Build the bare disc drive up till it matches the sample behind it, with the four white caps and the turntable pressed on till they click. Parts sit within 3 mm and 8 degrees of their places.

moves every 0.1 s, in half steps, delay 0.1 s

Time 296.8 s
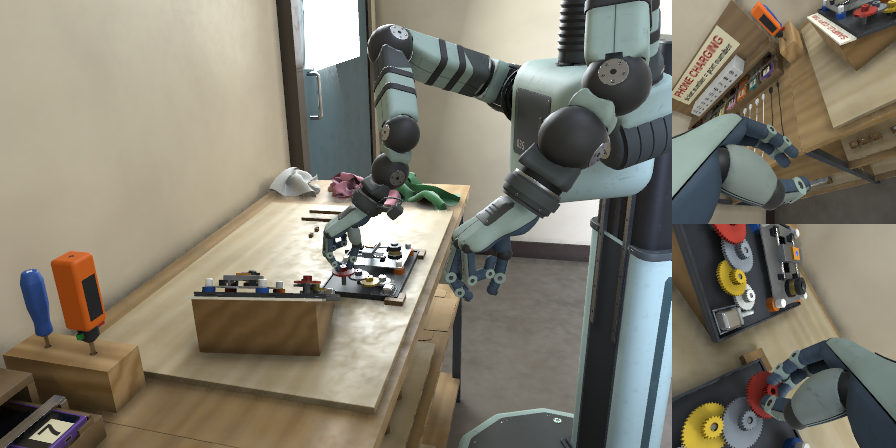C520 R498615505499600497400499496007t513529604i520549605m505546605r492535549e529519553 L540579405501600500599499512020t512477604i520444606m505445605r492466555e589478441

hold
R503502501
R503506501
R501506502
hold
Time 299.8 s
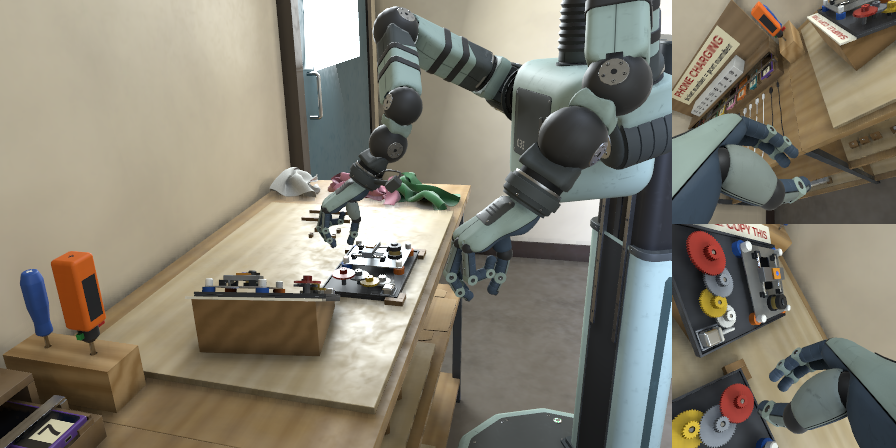C520 R498601505500600499400500496019t512523605i520555605m506555605r492534555e532510556 L540579405501600500599499512020t512477604i520444606m505445605r492466555e589478441

R503494501
R503498501
hold
R501498504t500498500i499502500m500502500
R507492517500496500500t500495500i499505500m500505500
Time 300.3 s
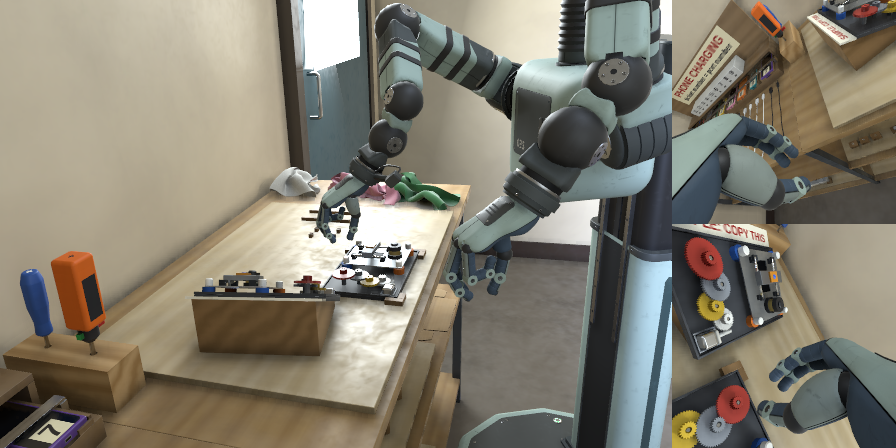C520 R498599505500600500400500496020t512523605i520556605m506556605r492534555e533509556 L541579405501600500599499512020t512477604i520444606m505445605r492466555e589478441

R513482534500490500500t500491500i500509500m500509500
R518470555498482501500t500489500i500511500m500511500
R523462572498478501500t500488500i500511500m500511500
R527460584500476500500t500488500i500511500m500511500
R528458590500472500500t500488500i500511500m500511500
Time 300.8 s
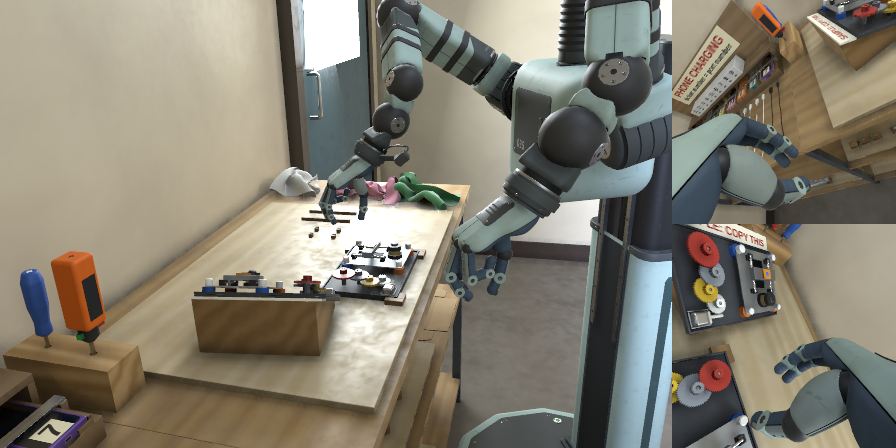C520 R503592520500600500402500480049t512509605i520570605m506570605r492534555e537503578 L541579405501600500599499512020t512477604i520444606m505445605r492466555e589478441

R529460591500470500500t500488500i500512500m500512500e549504646
R532464593500472500500t500488500i500511500m500512500e559522647
R533468597500472500500t501489499i500508500m500511500
R531472597502470499500t501492498i500505500m500508500
R531478597502470499500i500505499
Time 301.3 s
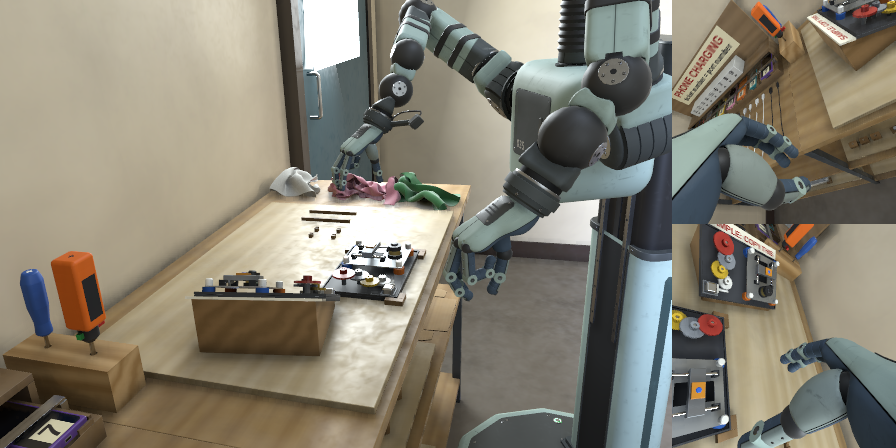C520 R511583546500600500411500454081t513492604i520586605m506587605r492534555e555509617 L541579405501600500599499512020t512477604i520444606m505445605r492466555e589478441

R531484597500470500500
R530488595500470500500
R529492591500470500500
R527496578502474499500
R521498560502480499500
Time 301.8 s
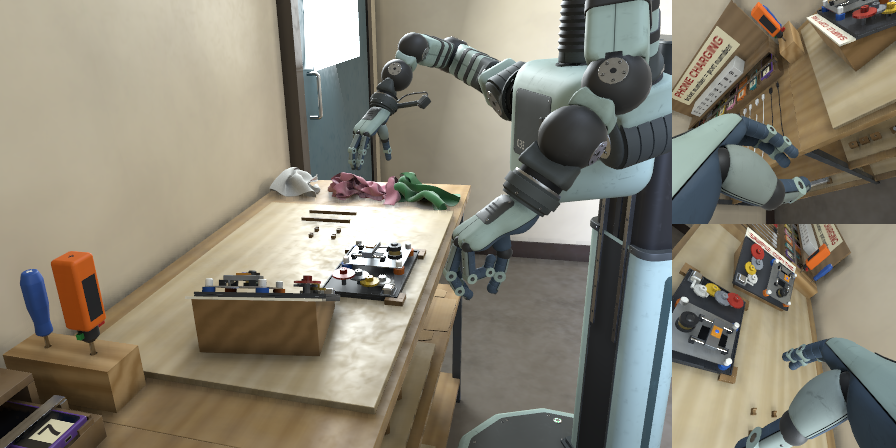C520 R519580570500600499427499432081t513489603i520589604m506589605r492534555e578536638 L541579406501600500599499512020t512477604i520444606m505445605r492466555e589478441

R514498544502488499500
R510498530502492499500
R507498517
hold
hold
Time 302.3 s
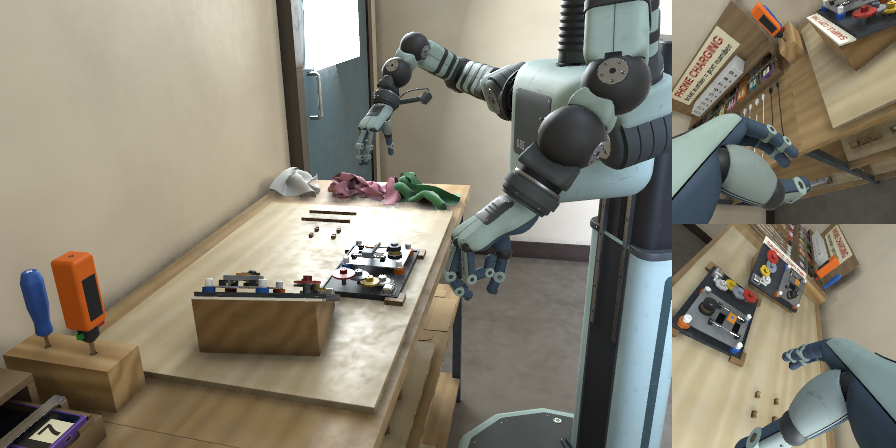C520 R521580577500600499432500426081t513489603i520589604m506589605r492534555e581545640 L541579405501600500599499512020t512477604i520444606m505445605r492466555e588478441

hold
hold
hold
R501500497
hold
hold
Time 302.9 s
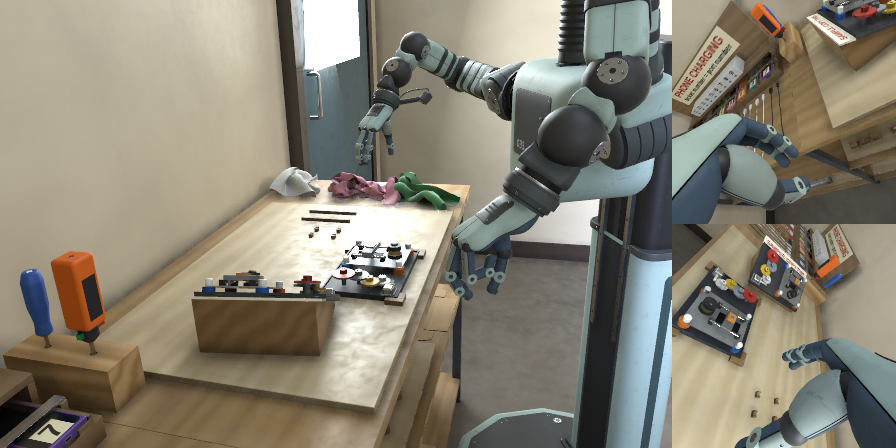C520 R521580577500600500432500427081t513489603i520589604m506589605r492534555e581544640 L541579405501600500599499512020t512477604i520444606m505445605r492466555e588478441

hold
hold
hold
hold
hold
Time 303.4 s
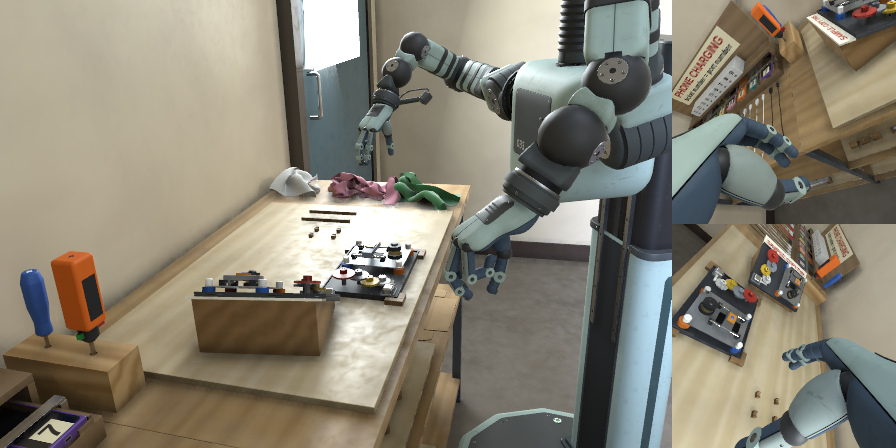C520 R521580577500600500432500427081t513489603i520589604m506589605r492534555e581544640 L541579405501600500599499512020t512477604i520444606m505445605r492466555e588478441

hold
hold
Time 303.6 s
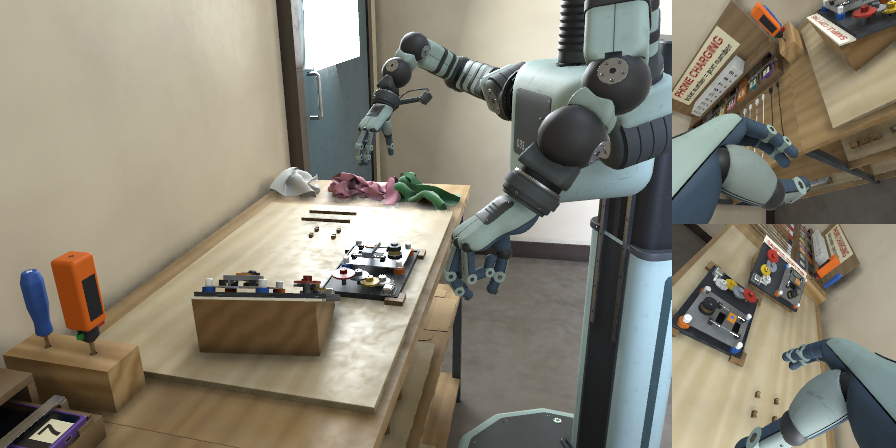C520 R521580577500600500432500427081t513489603i520589604m506589605r492534555e581544640 L541579405501600500599499512020t512477604i520444606m505445605r492466555e588478441

hold
hold
hold
hold
hold
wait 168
done
